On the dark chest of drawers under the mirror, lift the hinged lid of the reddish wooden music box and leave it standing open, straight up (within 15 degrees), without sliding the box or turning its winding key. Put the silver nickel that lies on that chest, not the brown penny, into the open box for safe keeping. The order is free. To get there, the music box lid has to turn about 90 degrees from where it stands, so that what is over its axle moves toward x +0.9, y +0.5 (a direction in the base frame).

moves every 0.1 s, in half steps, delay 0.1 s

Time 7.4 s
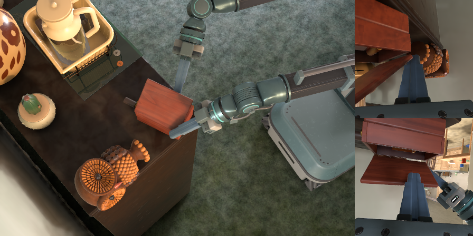C570 R500802376474541412596500471000e540776439 L496812349421557478527501404000e569776369

hold
L511494501496500503500
L517476497495500511500
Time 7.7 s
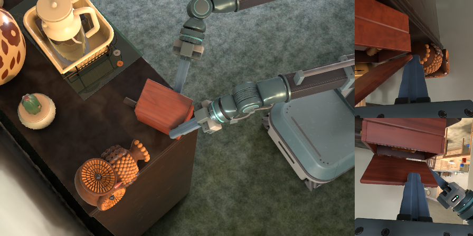C570 R500802376474541412596500471000e540776439 L496812349421557478527501404000e569776369

L529460498493500519500
L544454505495500520500
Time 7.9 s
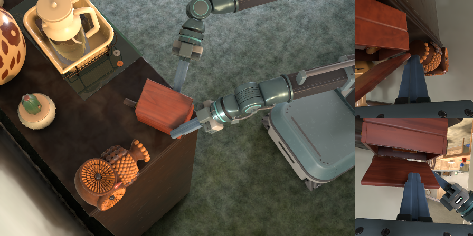C570 R499803376474541412596500471000e540777439 L497811348419554477527500404000e572777370

R505492503 L560460517494500517500
L569472532497500512500
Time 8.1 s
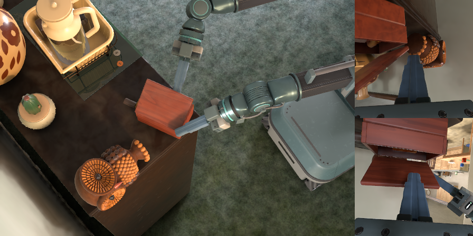C570 R500802376474540412596500471000e540777439 L501806349415547476527500404000e579777371

L559504554502500496500
L540532570504500482500
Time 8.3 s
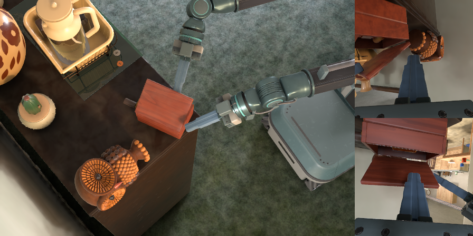C570 R500802376474540412596500471000e540776439 L509804352413543476527500404000e587776374

L504532572504500482500
L472522569504500486500
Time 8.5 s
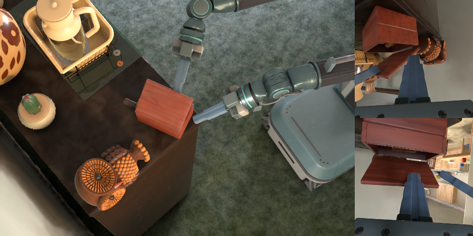C570 R500802376474540412596500471000e540776439 L513807360416548476527500404000e590776381

L462518548503500488500
L466516526503502488500
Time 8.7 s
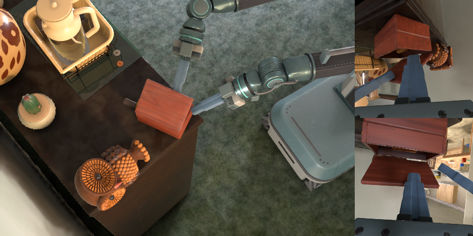C570 R500802376474541412596500471000e540776439 L510810367418553477527500404000e586776386

L480516510502502490500
L494514504504500491500
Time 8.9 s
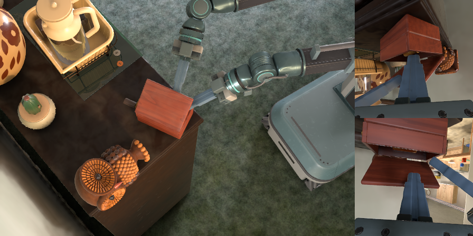C570 R500802376474541412596500471000e540776439 L506812370421557478527500404000e581776388

L502512501503500493500
R504494497497500501500 L503510499501500494500
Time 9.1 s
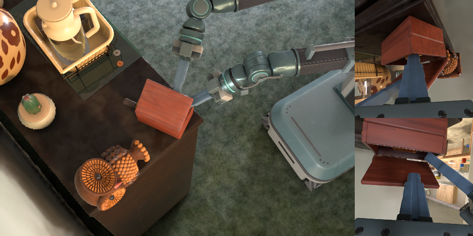C570 R500802376474541413596500471000e540776439 L505814371422559478526500404000e578776388

R499484488492500503500
R489474477488500503500
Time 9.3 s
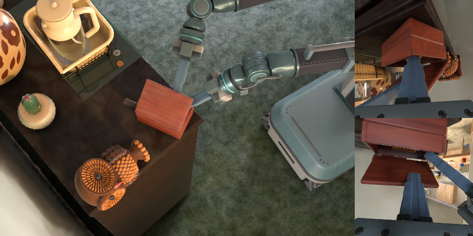C570 R500802376474540412596500471000e540776439 L505814371423561479526500404000e577776388

R478464461484500506500
R473460450481500507500
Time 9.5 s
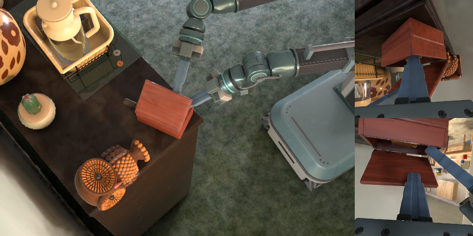C570 R499799374474536411596500472000e539776438 L505815371423561479527500404000e577776388

R471466444485500504500
R471476444490500502500
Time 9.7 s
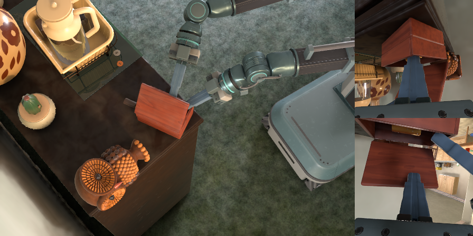C570 R496795369473529408596500472000e536776434 L505815371423561479527500404000e577776388

R475486453495500502500
R480494467
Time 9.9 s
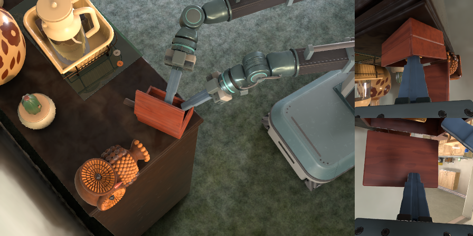C570 R493793363473525407596500472000e533777430 L505815371423561479527500404000e577777388

R491496482
R496498494
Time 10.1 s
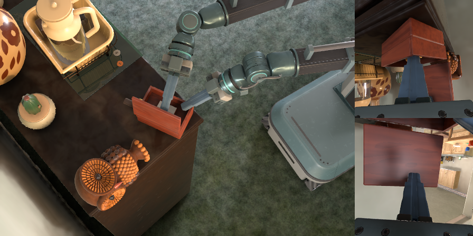C570 R491792359473524407596500472000e531777426 L505815371423561479527500404000e577777388

hold
hold
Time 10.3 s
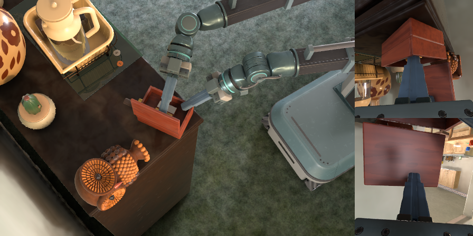C570 R491792359473524407596500472000e531777426 L505815371423561479527500404000e577777388

R499502511502508501500 L504498500500500500500
R499504526503516499529 L506488501497500505500
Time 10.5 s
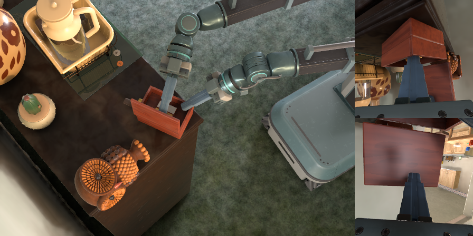C570 R490792359472524407596500471000e531777426 L505815371423560479527500404000e577777388

R501506545505524498500 L512476503495500511500
R503508561508532497500 L520464505495500515500
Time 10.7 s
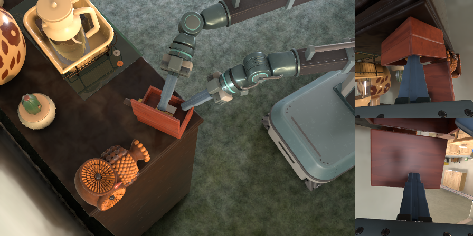C570 R490793362465526410593500464000e534777427 L505813371421558478527500404000e579777388

R504510568508536497500 L533460504494500517500
R499512568506536496500 L544462505494500517540
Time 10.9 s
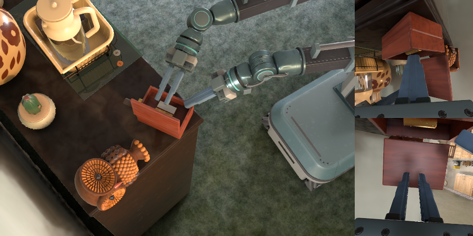C570 R490795369455529416588500452023e540776430 L507810371418553477527500404000e582776390

R496514571507536494500 L555468506497502516540
R495514573507536494500 L564472505498500514540
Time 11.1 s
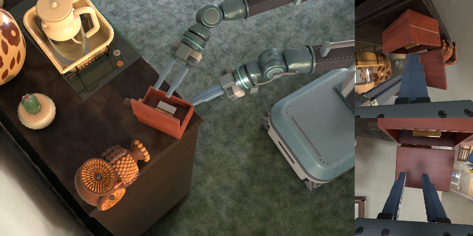C570 R489797377444532423581500441029e546776433 L512806372415547476527500404000e588776391

R492514574507536494500 L573474505497500512540
R489516576507536494500 L576476507498500510540
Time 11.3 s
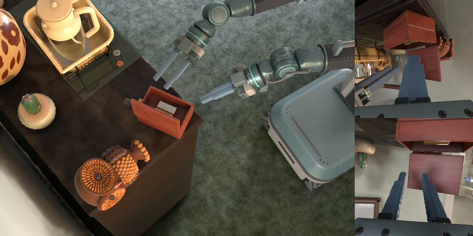C570 R488799385435535432572500431029e551776436 L520804372413543476527500404000e597776391

R485516579506536492500 L579480506498500508540
R482516580506536492500 L579482506497500507540
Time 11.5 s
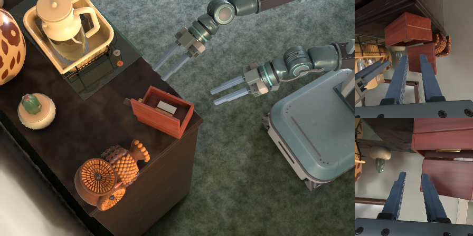C570 R487801393428538443562500422029e555776438 L528802373412540476526500404029e606776392

R477518582506536492500 L564486505497500505540
R472518584505536489500 L545490503498500504529
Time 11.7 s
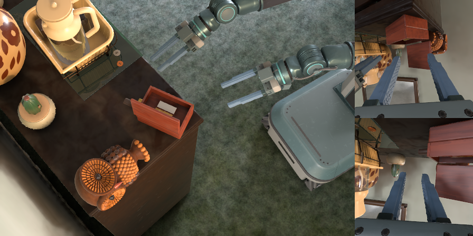C570 R484803402422541453551500414029e557776439 L536800374411537475526500404058e615776393

R465518581505534489500 L522494499
R460518576504532491500 L509496500
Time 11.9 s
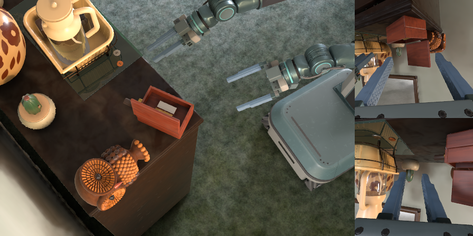C570 R481805411418545465539500408029e556776441 L540800374410536475526500404080e620776394

R457516568502530490500
R456516557502530490500
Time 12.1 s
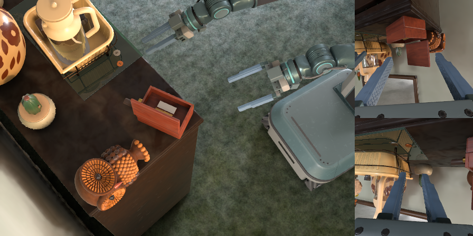C570 R476807419416548475529500404029e553776442 L540800374410536475526499404080e621776394

R452516542502526490500
R450516527502522490500
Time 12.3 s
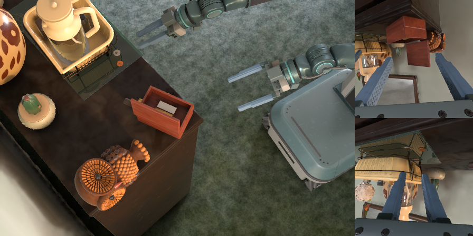C570 R471809425416552484518500402029e548776442 L540799374410536475526499404080e621776394

R455512512502516492500
R470508499501510494500
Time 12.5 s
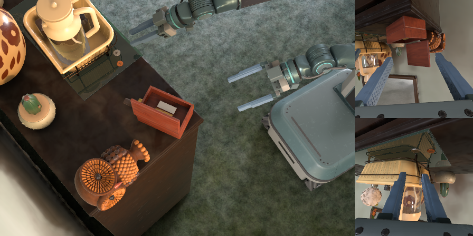C570 R465811427417555491511500401029e542776441 L540800374410536475526499404080e621776394

R486502496
hold
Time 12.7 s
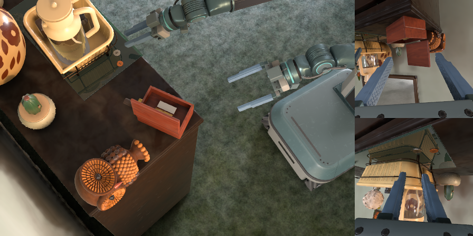C570 R461812427418557493508500400029e537776439 L540800374410536475526499404080e621776394

hold
R503496499500500500500
hold
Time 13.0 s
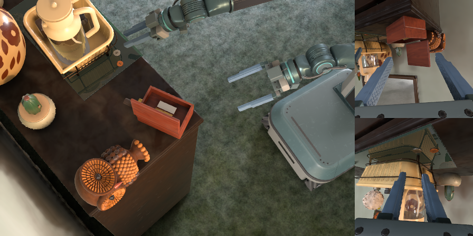C570 R461812427418557493508500400029e536776439 L540800374410536475526499404080e621776394

R502500501 L503502499
R504514502e500518500 L502514501e498518499
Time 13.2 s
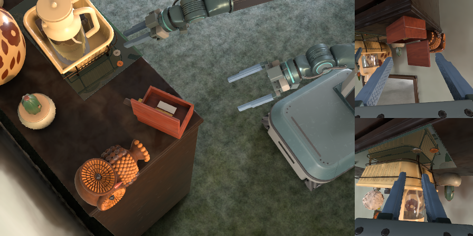C570 R461812427418557494508500400029e536776438 L540800374410536475526499404080e621776394

R504530502e498534499 L502532501e498534499
R503542499e498542499 L502544501e498542499
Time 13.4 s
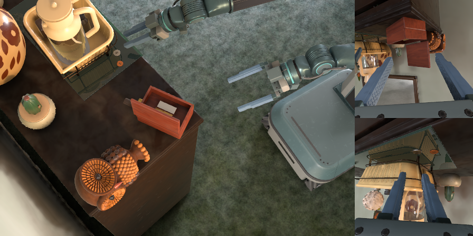C570 R461813427418557494508500400029e536778439 L540800374410537475526499404080e621778394

R503544499e496544498 L503546499e498544499
R503538499e498542499 L503538499e501542498
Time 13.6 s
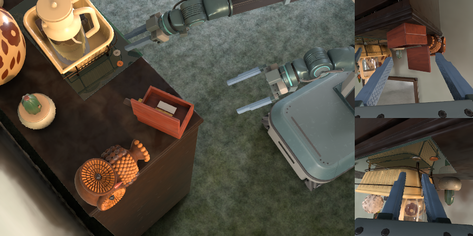C570 R461819427418557494508500400029e536783439 L540806374410537475526499404080e621783394

R502522501e500528500 L504522500e501528498
hold
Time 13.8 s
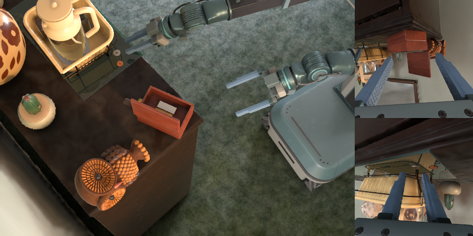C570 R461824427418557494508500400029e536788439 L540811374410537475526499404080e621788394

hold
hold
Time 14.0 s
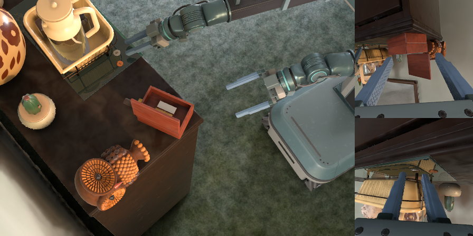C570 R461825427418557494508500400029e536789439 L540812374410536475526499404080e621789394

hold
R493496497
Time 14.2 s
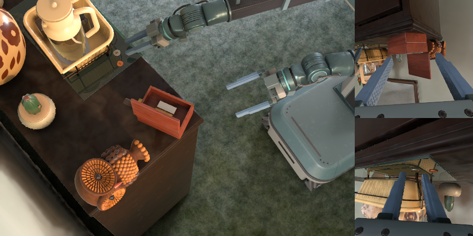C570 R461825427418557494508500400029e536789439 L540812374410536475526499404080e621789394

R483498494500502500500
R475500493501502498500
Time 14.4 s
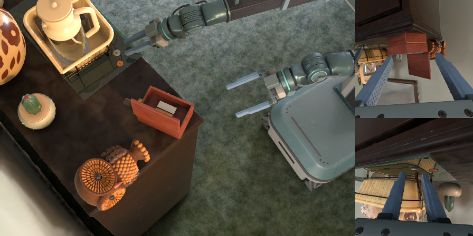C570 R460825426418557494508500400029e536789438 L540812374410536475526499404080e621789394

R470502493501502498500
R476506495500502496500
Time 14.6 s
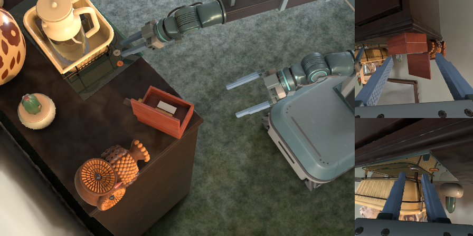C570 R457825426418558495507500400029e532789437 L540812374410536475526499404080e621789394

R484508497501502494500
R494504499500500496500
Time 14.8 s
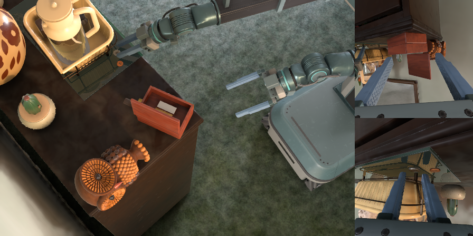C570 R454826425420559495506500400029e529789436 L540812374410536475526499404080e621789394

hold
hold
